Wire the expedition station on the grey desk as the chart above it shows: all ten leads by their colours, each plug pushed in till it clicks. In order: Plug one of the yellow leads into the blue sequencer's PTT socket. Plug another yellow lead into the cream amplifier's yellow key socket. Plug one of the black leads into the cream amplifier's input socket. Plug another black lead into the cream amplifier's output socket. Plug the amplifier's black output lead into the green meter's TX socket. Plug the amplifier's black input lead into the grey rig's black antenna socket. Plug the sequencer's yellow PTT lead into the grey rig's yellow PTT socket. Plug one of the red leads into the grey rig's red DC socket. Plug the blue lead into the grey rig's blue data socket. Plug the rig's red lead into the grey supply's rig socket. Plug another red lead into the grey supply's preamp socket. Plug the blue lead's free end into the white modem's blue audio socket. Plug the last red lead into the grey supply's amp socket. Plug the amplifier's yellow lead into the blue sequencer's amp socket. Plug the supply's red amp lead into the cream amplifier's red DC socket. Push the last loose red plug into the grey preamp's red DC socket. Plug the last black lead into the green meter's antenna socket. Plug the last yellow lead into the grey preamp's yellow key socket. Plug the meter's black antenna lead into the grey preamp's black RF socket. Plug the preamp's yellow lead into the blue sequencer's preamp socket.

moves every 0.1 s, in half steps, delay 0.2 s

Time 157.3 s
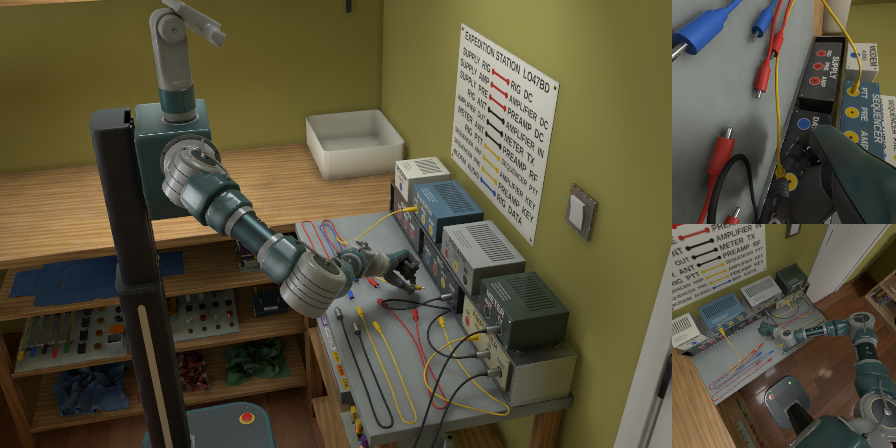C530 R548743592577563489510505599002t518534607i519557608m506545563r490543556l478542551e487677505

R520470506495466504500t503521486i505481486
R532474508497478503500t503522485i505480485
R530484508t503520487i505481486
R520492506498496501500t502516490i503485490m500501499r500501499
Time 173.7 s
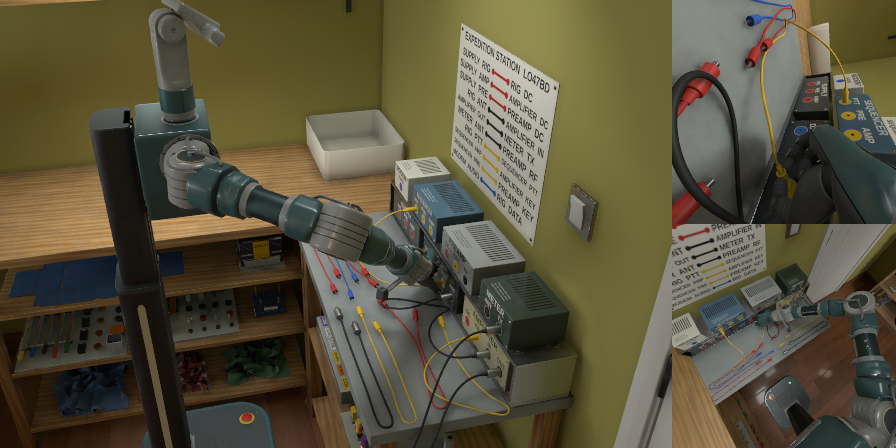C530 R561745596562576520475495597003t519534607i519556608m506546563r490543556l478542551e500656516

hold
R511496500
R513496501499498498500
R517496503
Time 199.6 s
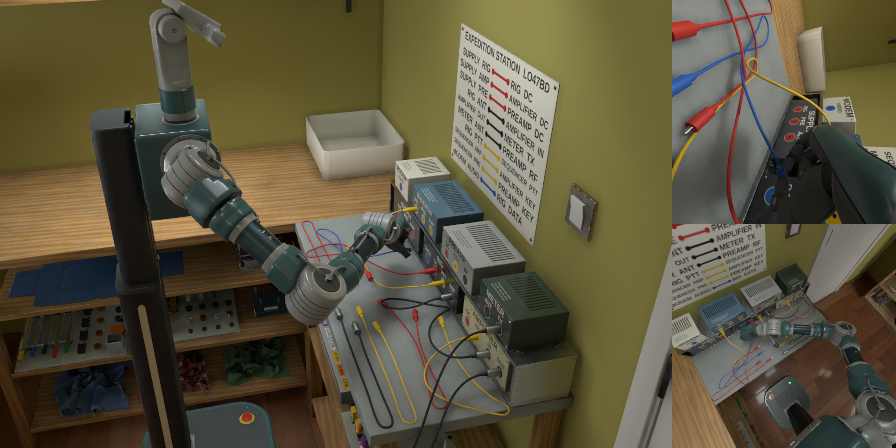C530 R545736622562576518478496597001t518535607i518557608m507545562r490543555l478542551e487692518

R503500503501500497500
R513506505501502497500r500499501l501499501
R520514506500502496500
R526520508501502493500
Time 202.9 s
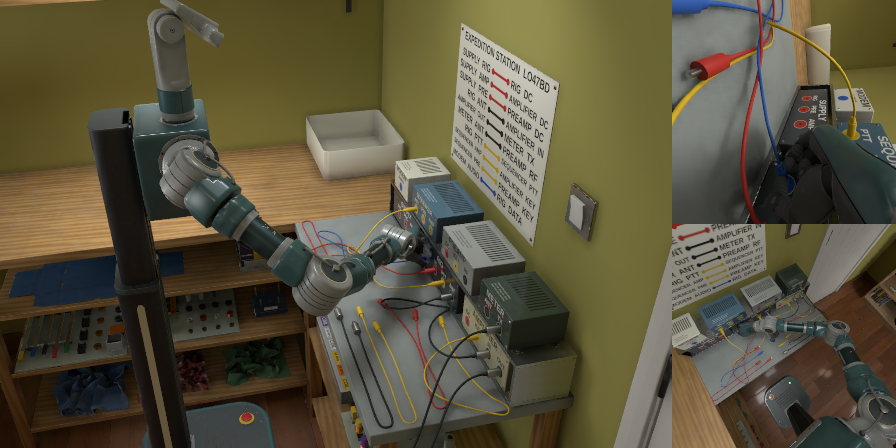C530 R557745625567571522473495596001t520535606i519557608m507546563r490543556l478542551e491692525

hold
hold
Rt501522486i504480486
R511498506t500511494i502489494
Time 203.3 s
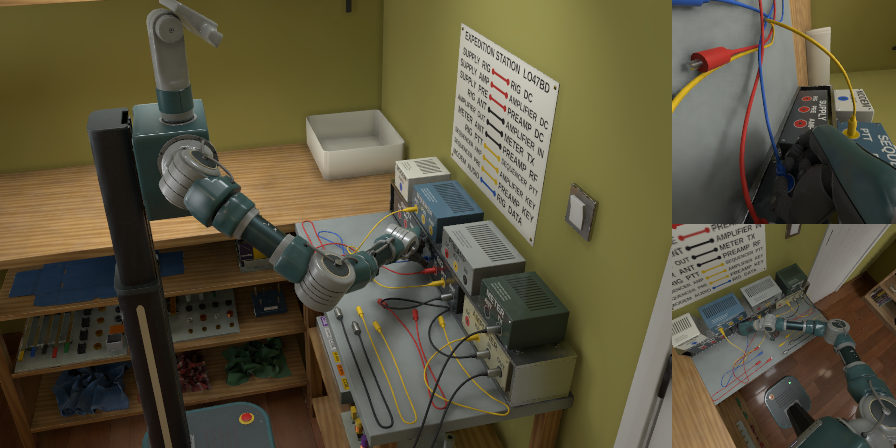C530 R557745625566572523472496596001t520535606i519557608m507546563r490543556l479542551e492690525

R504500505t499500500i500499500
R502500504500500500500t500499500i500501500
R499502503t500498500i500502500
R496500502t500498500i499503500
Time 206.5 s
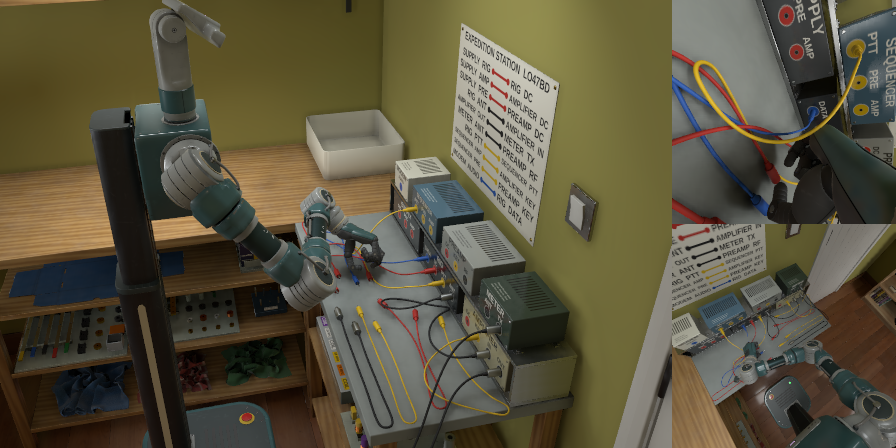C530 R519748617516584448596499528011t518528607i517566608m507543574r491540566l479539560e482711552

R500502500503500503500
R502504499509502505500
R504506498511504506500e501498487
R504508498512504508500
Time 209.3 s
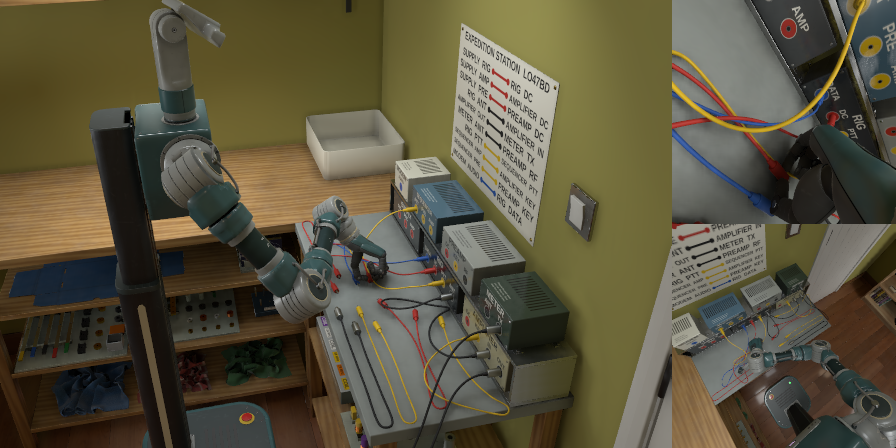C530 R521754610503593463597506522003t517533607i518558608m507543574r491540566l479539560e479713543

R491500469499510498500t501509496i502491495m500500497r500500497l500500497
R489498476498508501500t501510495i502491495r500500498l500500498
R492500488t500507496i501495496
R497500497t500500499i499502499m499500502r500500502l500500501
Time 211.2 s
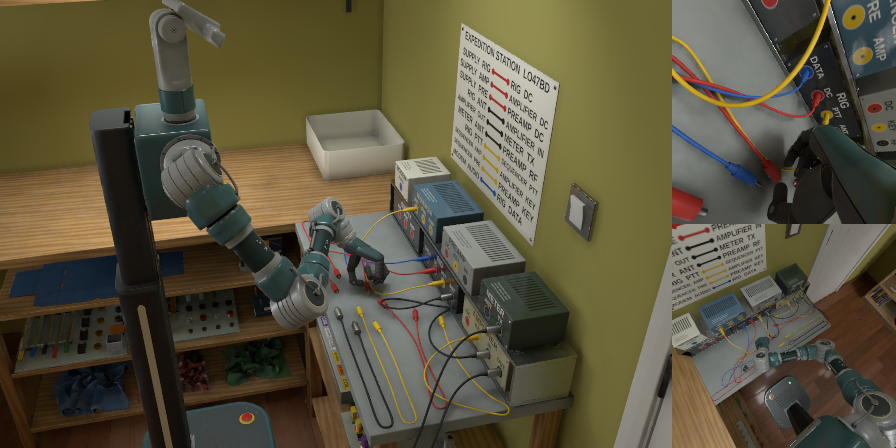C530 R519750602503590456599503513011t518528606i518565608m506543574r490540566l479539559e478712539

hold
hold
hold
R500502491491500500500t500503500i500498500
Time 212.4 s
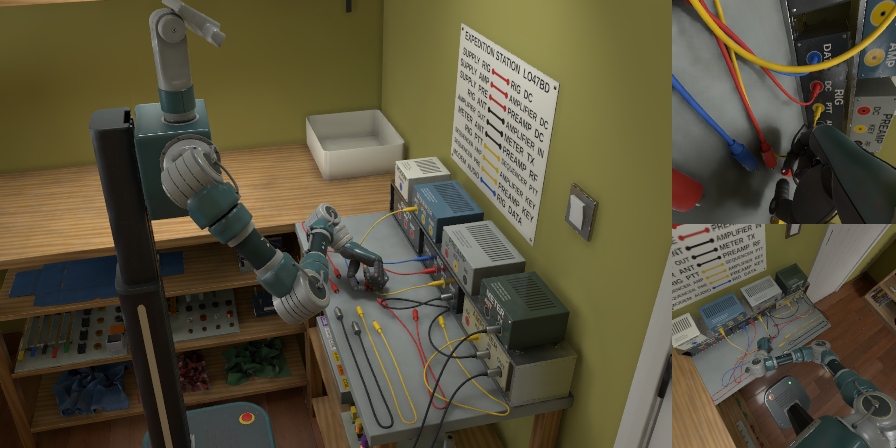C530 R519751595508574433599500512005t518533605i518561606m506543572r490540565l479539558e478713543

hold
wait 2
R498502501
R498506501
R498510501
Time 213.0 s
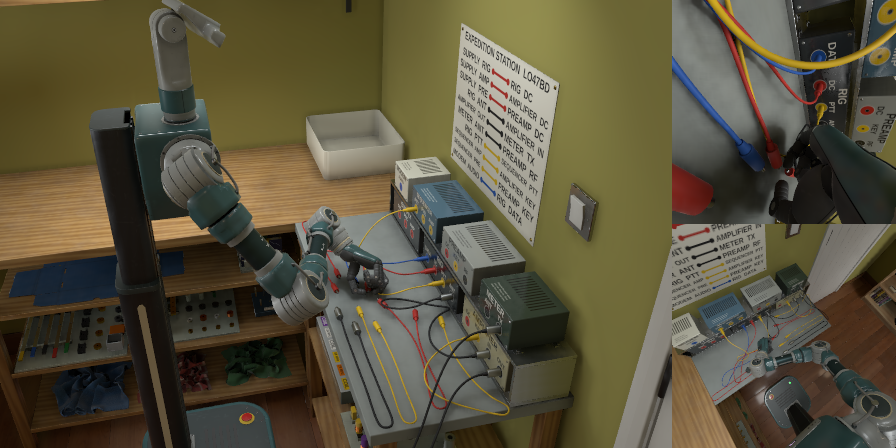C530 R519753594508573433599500512007t518531606i518563608m506543574r490540566l478539559e478713542

R498510501
R498508501
R498498501
hold
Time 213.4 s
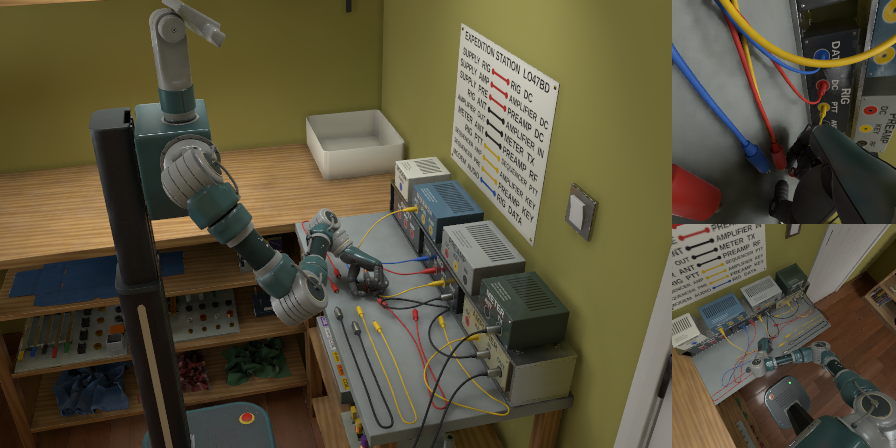C530 R519754594508573433599500512007t517531606i518563608m506543574r490540566l478539559e477714543

R498500501
Ri499501500
hold
hold
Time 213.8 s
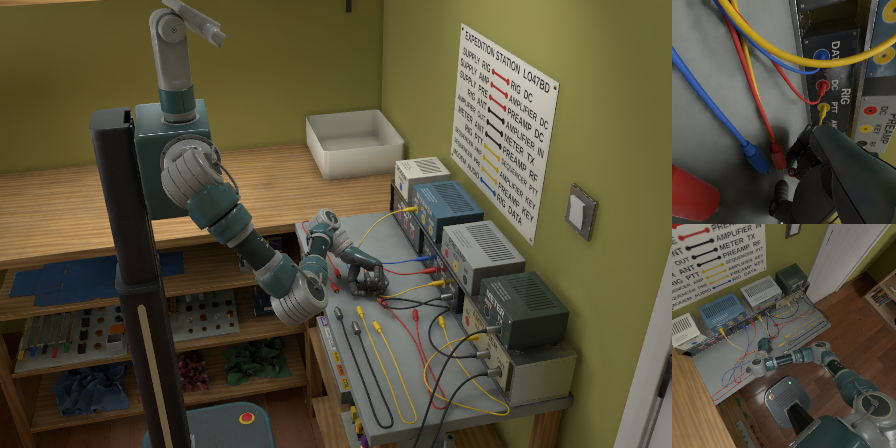C530 R520754594508573433599500512007t518531606i518563608m506543574r490540566l478539559e477714542

R497500508
R496498515
R496498521498500501500
R496500521
R496500520i500499500
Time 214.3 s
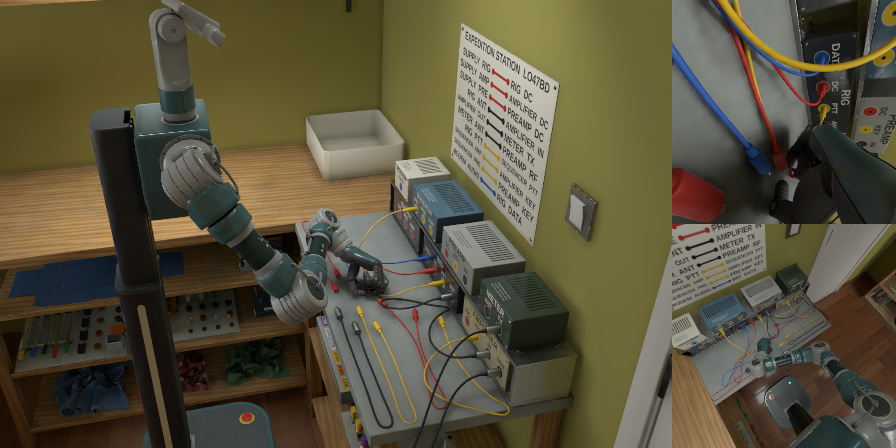C530 R519754596508574433599500512007t517531606i518564608m506543574r490540566l478539559e477714544

R494498520
R496498521
R496500521
R496500520
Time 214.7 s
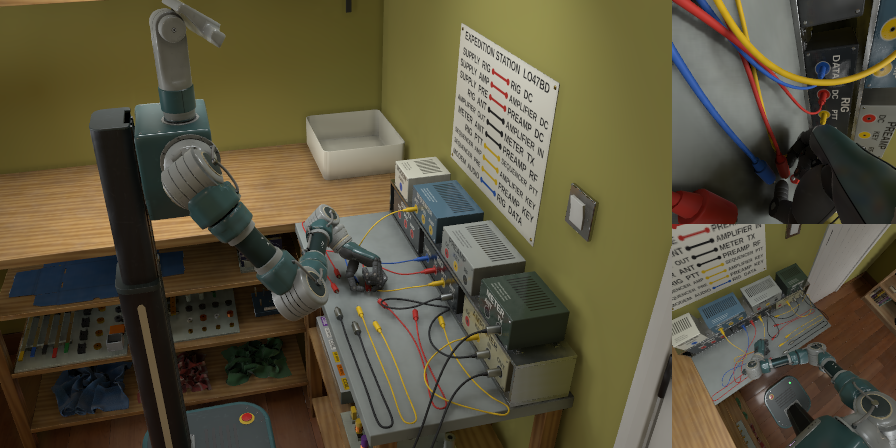C530 R519754600508573432599501512007t518531606i518564608m506543574r490540566l478539559e478715548

R494500516
R496500511
hold
Ri500499499
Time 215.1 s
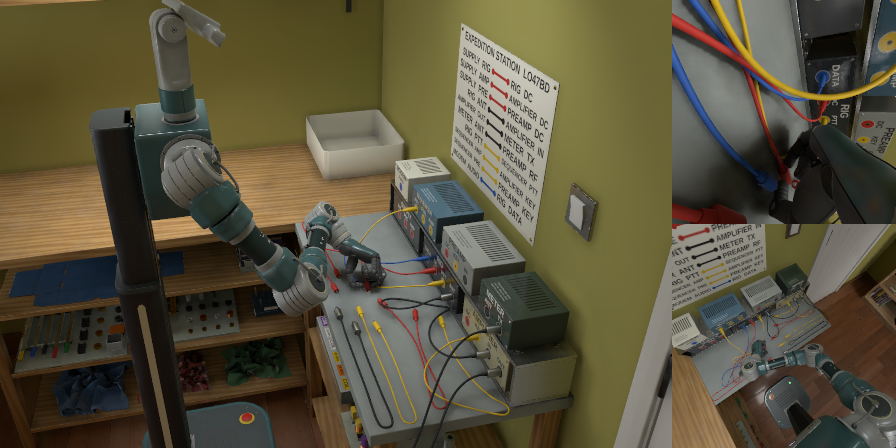C530 R518754604508573432599501512007t518531606i518564608m506543574r490540566l478539559e477715552

hold
hold
hold
R498502501t500503500i500497500
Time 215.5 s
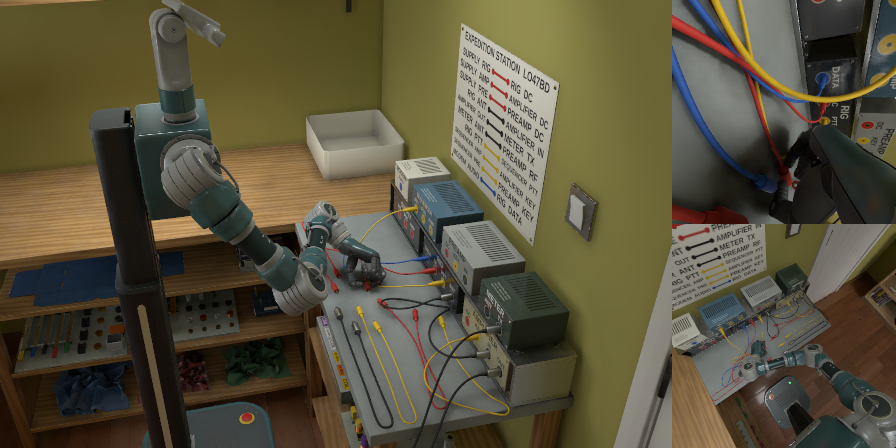C530 R518754604508573432599501512007t518531606i518563608m506543574r490540566l478539559e477715553

Rt500505500i501495500
hold
R496502502i501495500
Rt500500498i500496498
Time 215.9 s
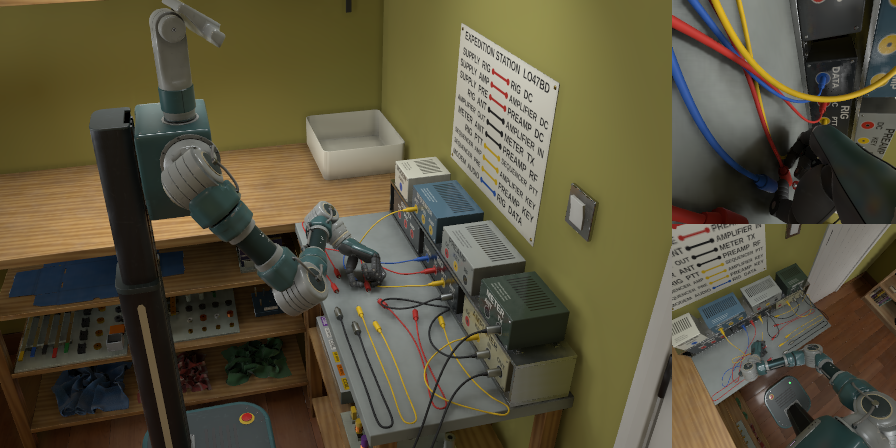C530 R518754604508573432599500512004t517533606i518562608m506543574r490540566l478539559e477715553

Rt501509494i502488493m500500498r500501498l501500498
Rt502518489i504481488m500500497r500500497
Rt503520488i505479487m500500497l501500497
R496500502t503520488m500500497r500500497
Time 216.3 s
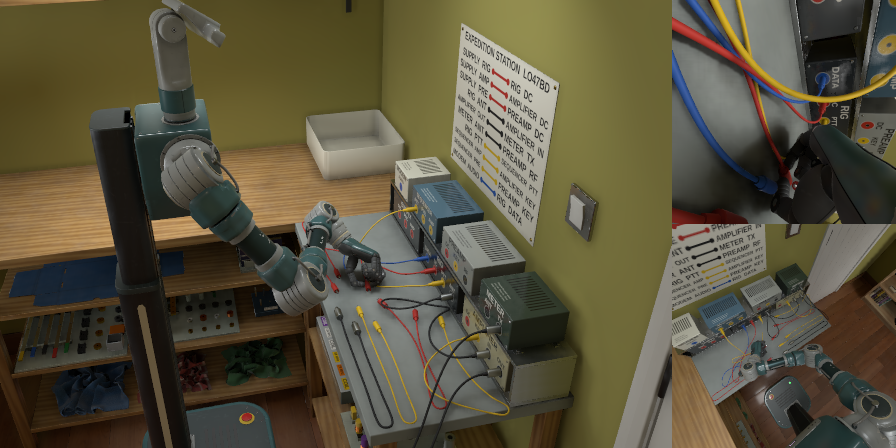C530 R518754604508573432599500512002t517535605i518560607m506543573r490540565l479539559e477715553

R496490502t503521487i505479486m500500497r500500497l501500498e482514504
R496478502i505479485m500500497r500500497l500500498e464526507
R498470501t502518489i504482488m500500497r500500497l500500498e461528511
R498470501t501514492i503485491m500500497l500500498e466522513
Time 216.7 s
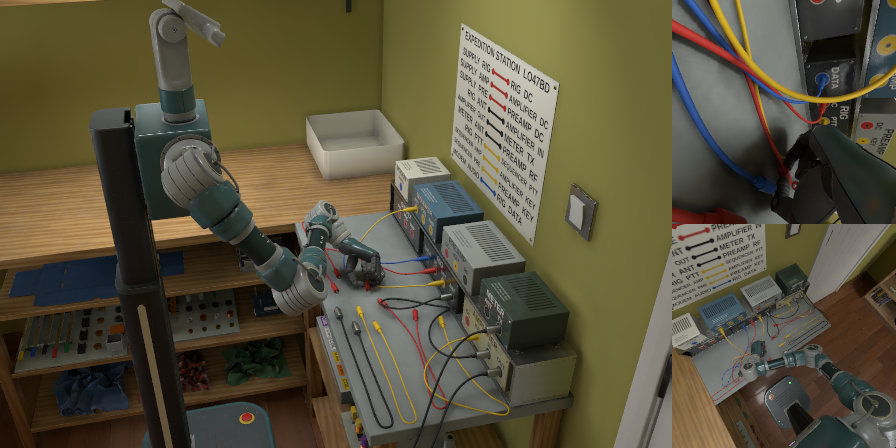C530 R518754604508573432599501512001t518535606i518559608m506543569r490540562l479539556e476716553

R497482499t501513493i503486492m500500497r500501497l500501498e480512509
R498494501t501511495i502488494m500500497l500501498
Rt501510495i501489494m500501498l500501498
Rm500501498r500501499
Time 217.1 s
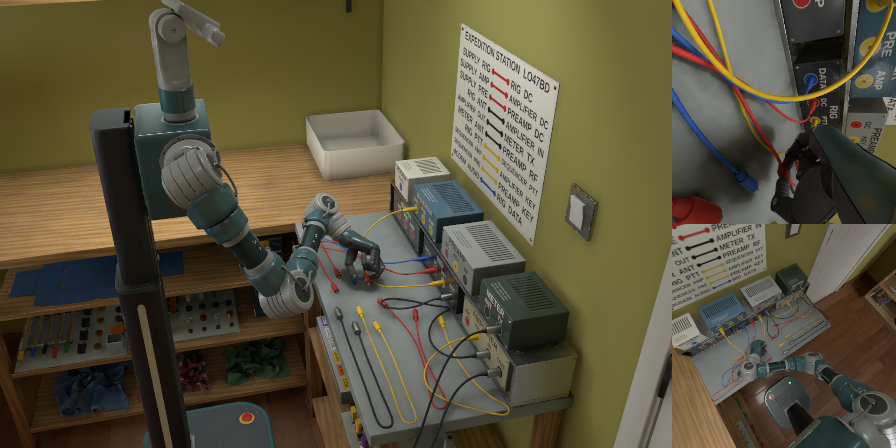C530 R518748604508573432599501512001t518535606i519559608m506543566r490540559l479540553e469721555

R497496503m500501499l500501499
R497490512500494500500
R496482526500484500500m500501500r499501499
R493470547502468499500
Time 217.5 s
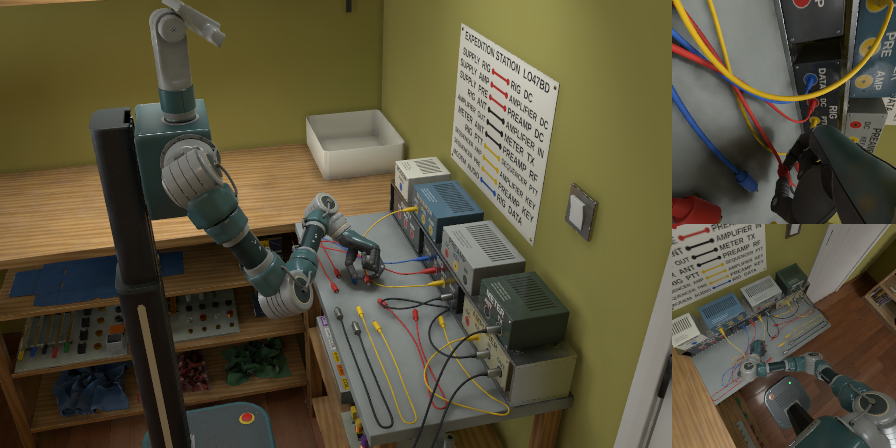C530 R518748604508573432599501512002t518535606i518559609m506544563r490541557l478541551e469721555

R490458566502456499500
R489448584503446501500
R485448594503438501500t501512494i503488493r500501500
R481456600504436500500t501514492i503486491e529478516
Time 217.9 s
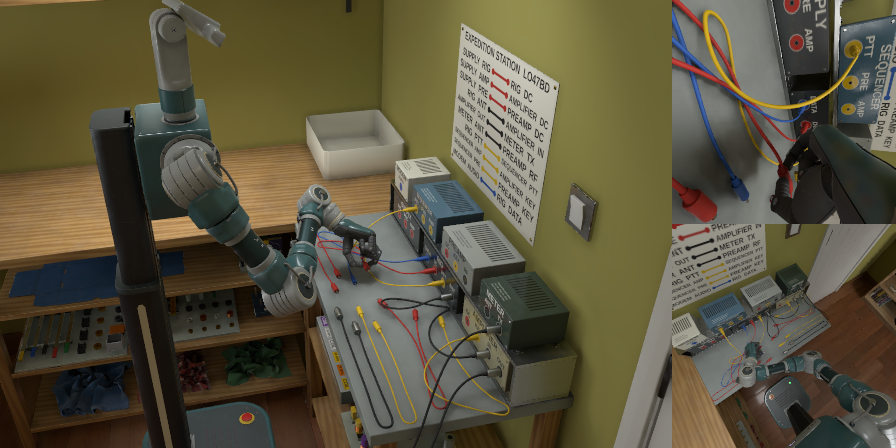C530 R518742614523573436594500534002t518535606i518559609m506545563r490542556l478541551e471719557

R479470604504436500500t502516490i503483489e527478516
R478484606503436501500t503518489i502482487e522482519
R474494608503438503500t503520488i502480486e518484520
R479500606505438502500t504522486i504478484e520482520
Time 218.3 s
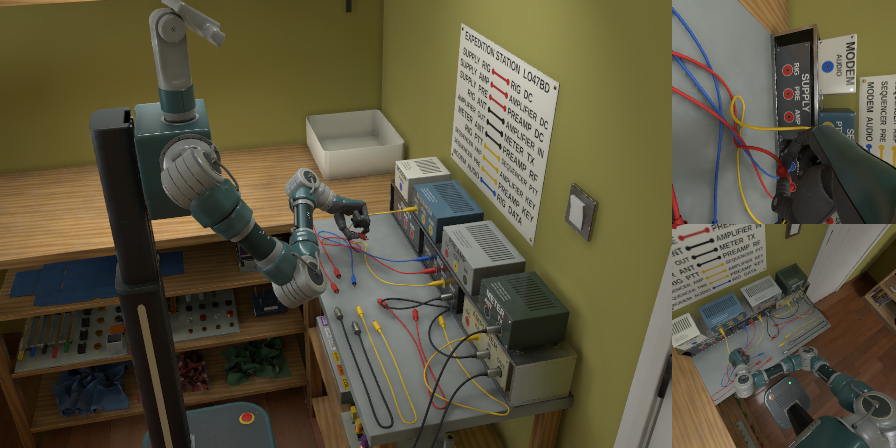C530 R516733636549575455568500573002t517535606i520559609m506545563r490543556l478541551e477715561

R490504601505438502500e524478515
R513508593505440502500e533470509
R533512584505442502500e539460509
R554516572503448503500e543452507
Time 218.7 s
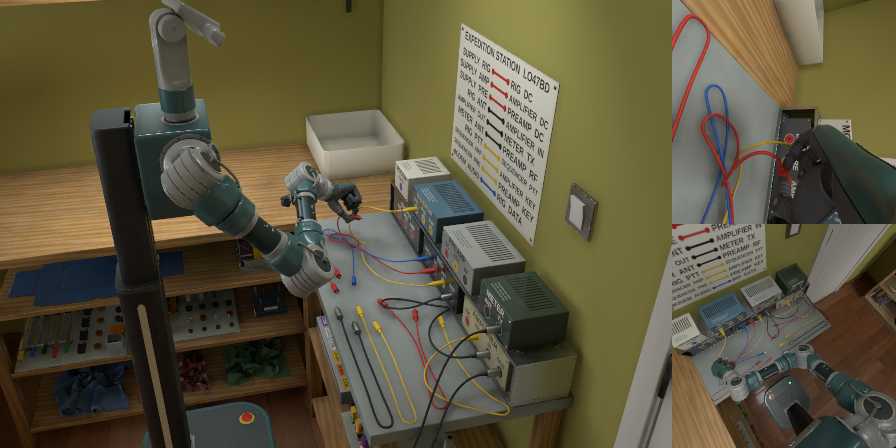C530 R513732660563576482528499596002t517535606i519559609m506545563r490543556l478541551e482711566

R566516560503454503500e542446512
R564514546505464502500e537450514
R556510532504476500500
R538504516
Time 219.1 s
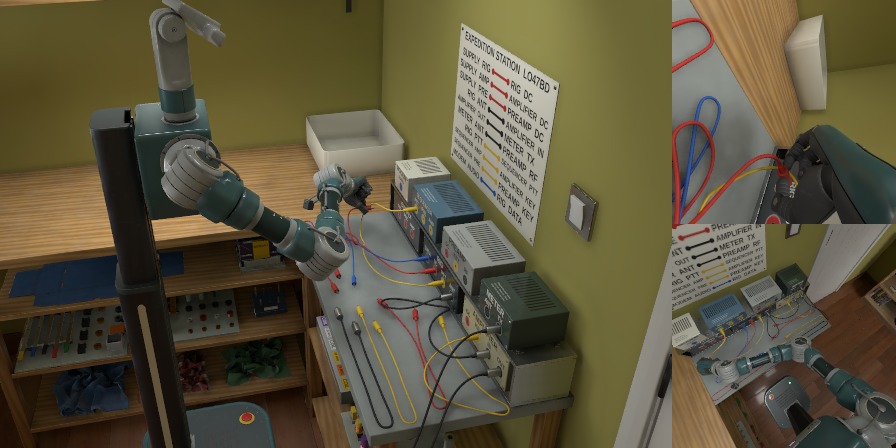C530 R524735678563577508489498599002t517535606i518559609m506545563r490543556l478541551e491701569

R520500506503496501500
R508500503t503521486i505479485l500501500
R503502501500500500500t502517490i503483489m500500499r500501499l500501499
Rt502513493i503487492m500501498r500501498
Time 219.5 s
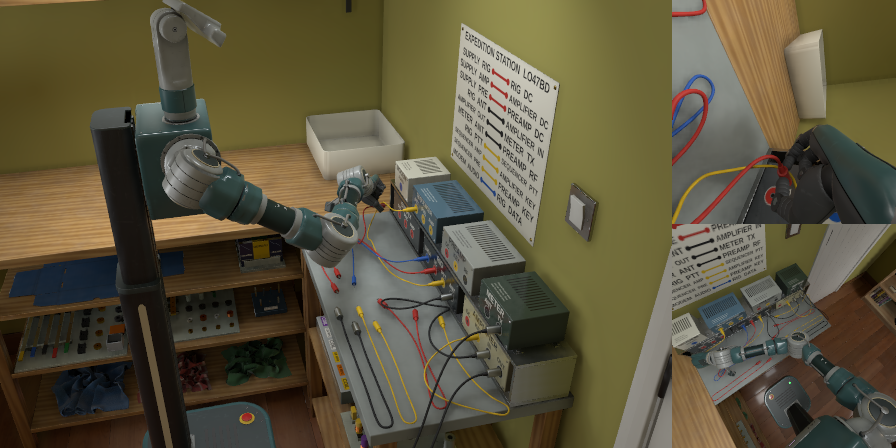C530 R532737682562577517478496597002t517535607i518559609m506545563r490543556l478541551e494695571

Rt501511494i502488493m500500499
hold
R500502500r500500501
R504510500499502503500
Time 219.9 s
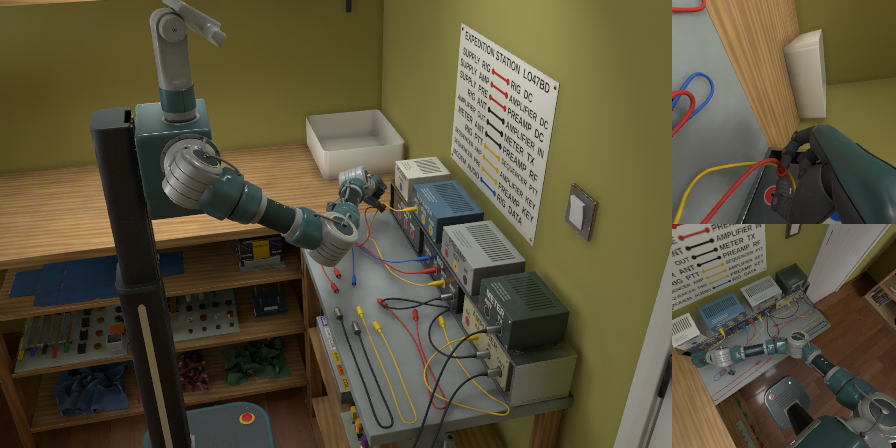C530 R533737683562577517478496597002t517535606i522559609m506546561r490544555l478542550e495694571

R512522501
R520532504498502505500
R521532504499502507500
R519524503500502504500
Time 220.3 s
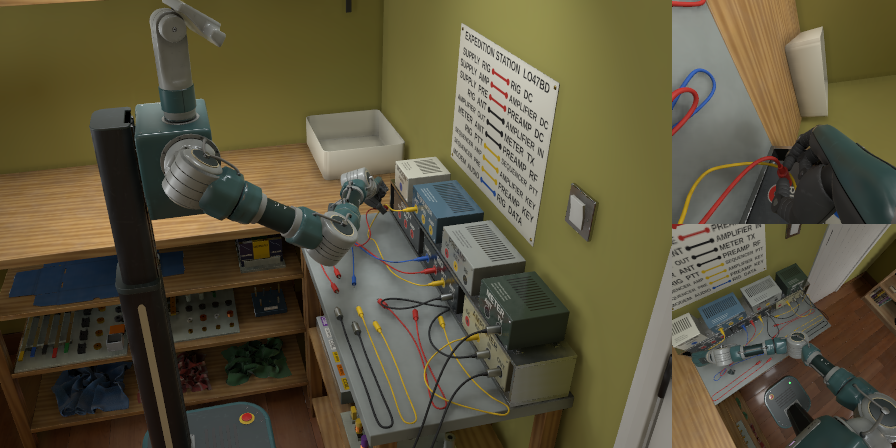C530 R535739683561578516479496598002t517535607i518559609m506545562r490544556l478542550e494695572

R510516502
R503506501
hold
hold
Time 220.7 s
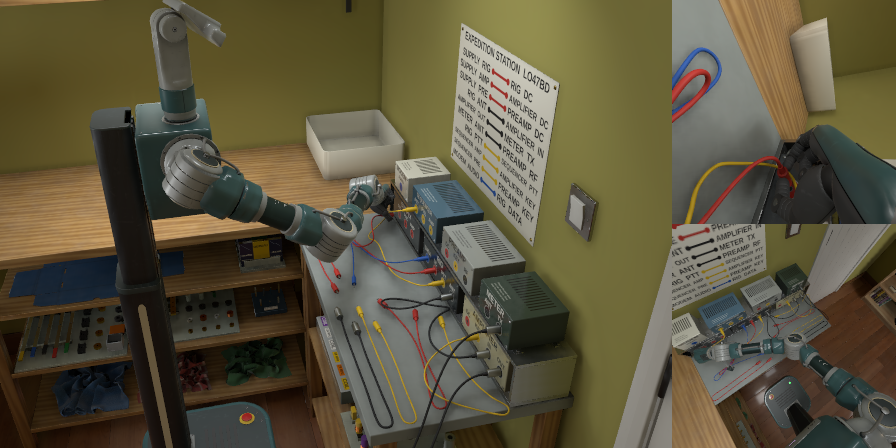C530 R539745683558580515480496598003t517535607i518559609m506545562r490544556l478542550e494694575

hold
R491500500498500505500
R484498498496500511500
R477496497495500518500
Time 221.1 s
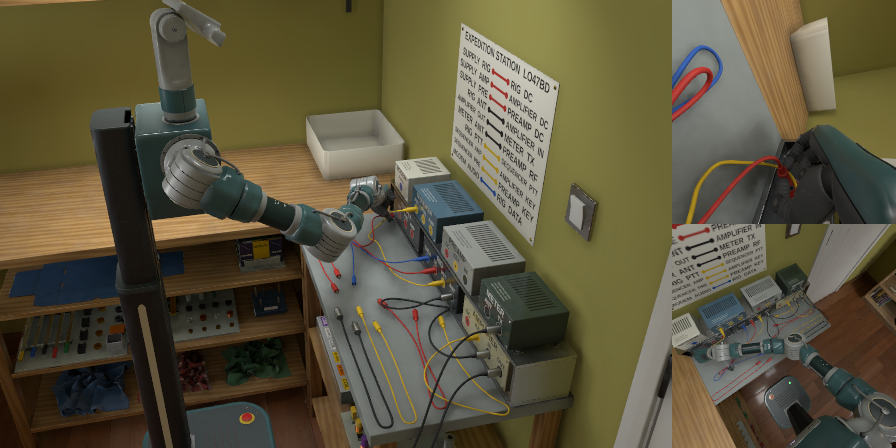C530 R539746683558580515480496598003t517535607i518559609m506545562r490544556l478542550e494694575

R468494492494502527500
R462494489495508533500
R457494487494514536500
R455492483495520537500
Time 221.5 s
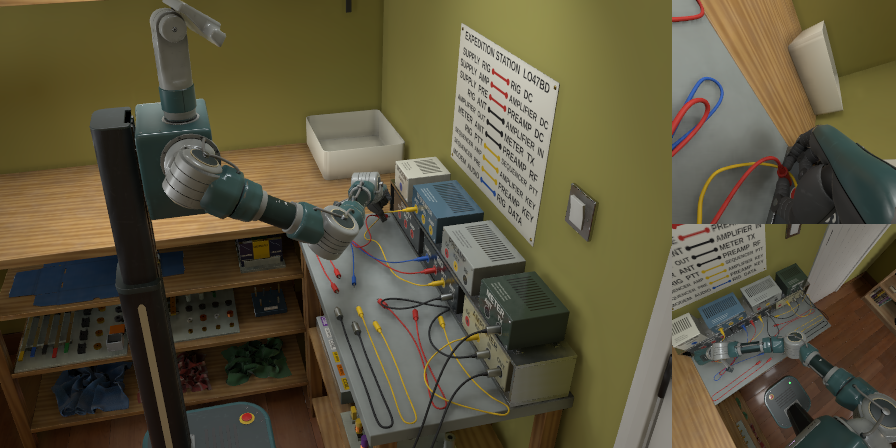C530 R533745681544589511482496598003t517535607i518559609m506545562r490544556l478542550e495692575

R457492482497526537500
R461492482498528534500
R466494482498526529500
R475496487497520523500
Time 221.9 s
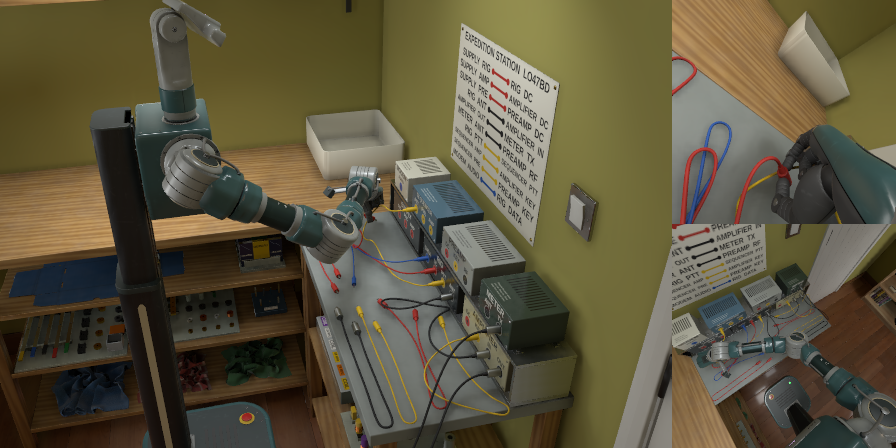C530 R523744678519598504500496600003t517535607i518559609m506545562r490544556l478542550e495694573

R483496492498512514500
R490498498499506507500
hold
R498500501
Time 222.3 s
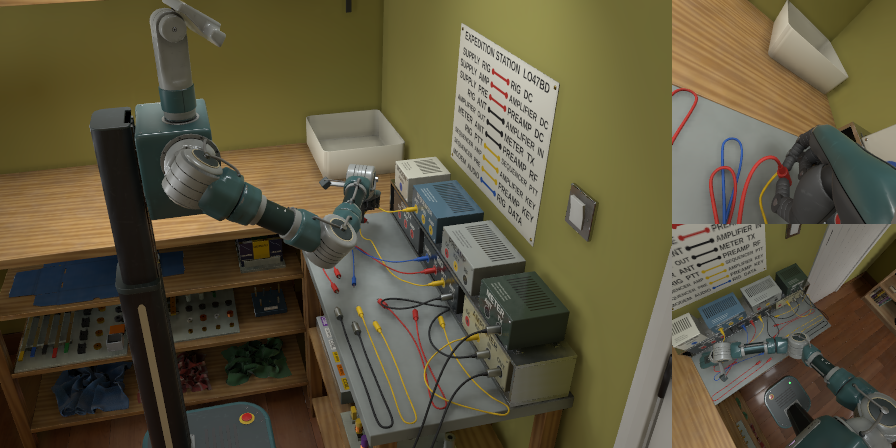C530 R518743675505600501513498599003t517535607i518559609m506545562r490544556l478542550e494696571

hold
R498498501499500498500
R496494502499498494500
R495488502501494488500
R495478502502490479500e511488491
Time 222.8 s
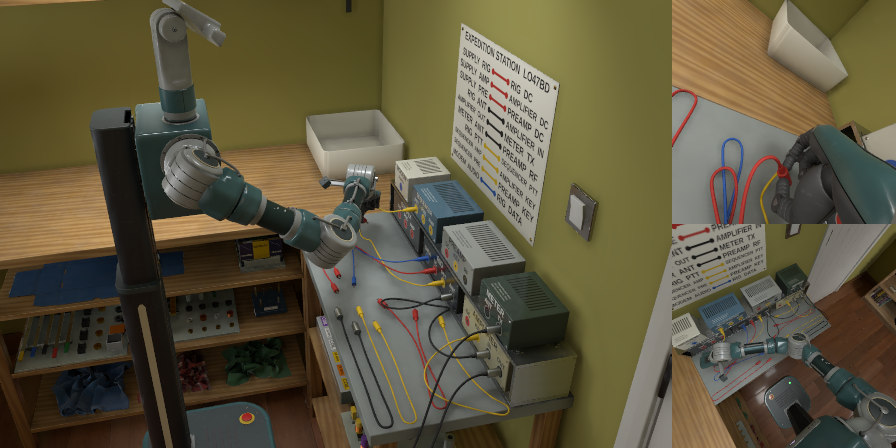C530 R518743675505600501514499599003t517535607i518559609m506545562r490544556l478542550e494696571

R498470505504486470500
R507466510504480461500
R517468514504478454500
R529474520503478453500
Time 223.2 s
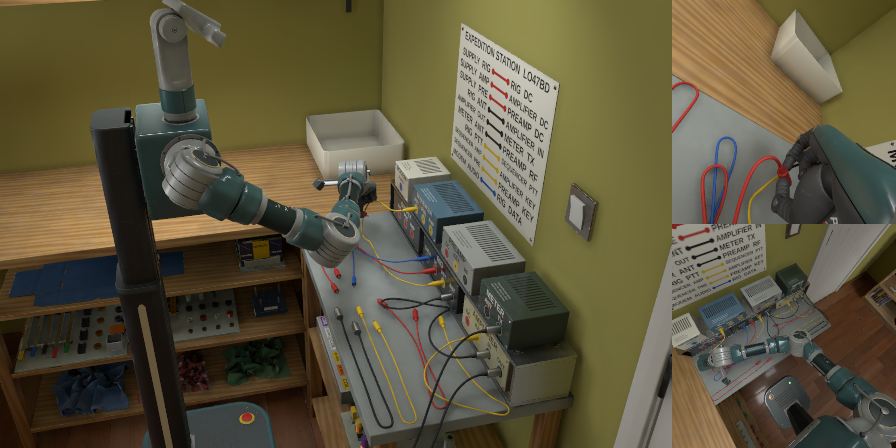C530 R518738676523597504504495600003t517535607i518559609m506545562r490544556l478542550e495694569

R537486523503480457500
R542498521502482466500t502513493i503487492m500500501l501500501
R540506515503486472500t502515492i503485491
R534510511502490479500t503517490i503483489
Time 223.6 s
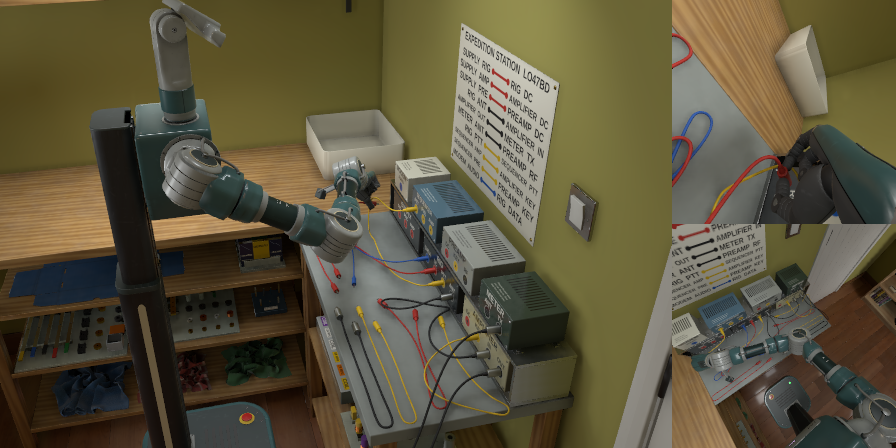C530 R526733680552584512486495599002t517535607i518559609m506545562r490544556l478542550e497691570

R527512507501494487500t503519489i501482487
R520510504501496493500t503515492i502485490m500500499r500500499
R510508502502498495500t502511494i502488493
R503502503t502512494
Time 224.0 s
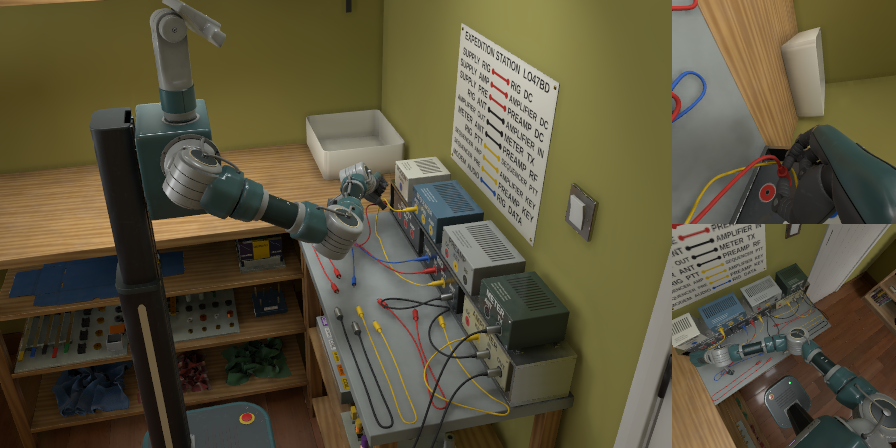C530 R535735683562577516479496598002t517535607i518559609m506545563r490544556l478542551e497690571

hold
Rm500500501
hold
R497502499
R500508500
R503518501
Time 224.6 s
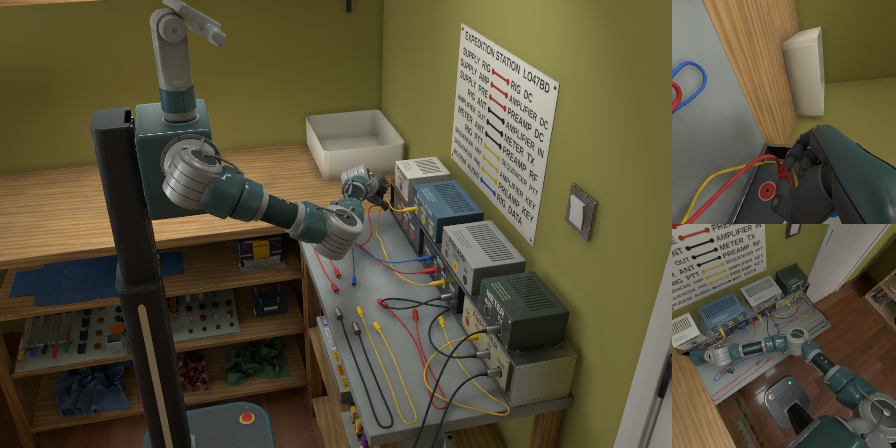C530 R536736683563575517478496597002t517535607i518559609m506545562r490544556l478542551e497690572

R505530502499498503500
R509536500
R509530500
R504524498
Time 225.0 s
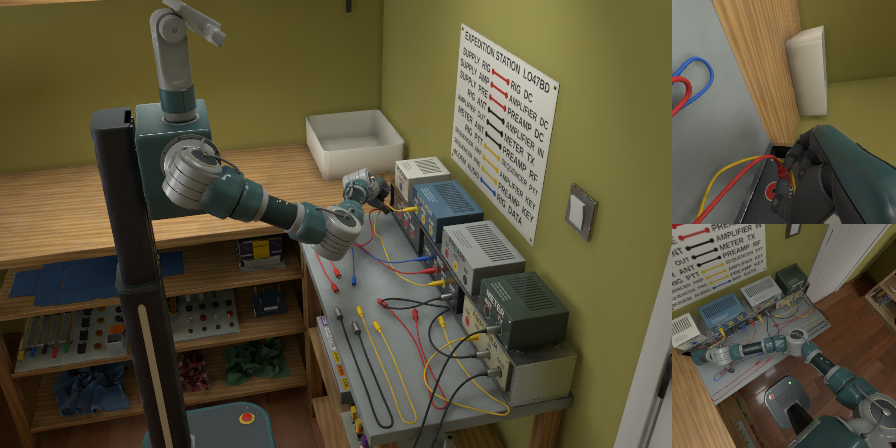C530 R537740683562576517478496597003t517535607i518559609m506545563r490544556l478542551e497691573

R500512500500500500500
hold
hold
hold
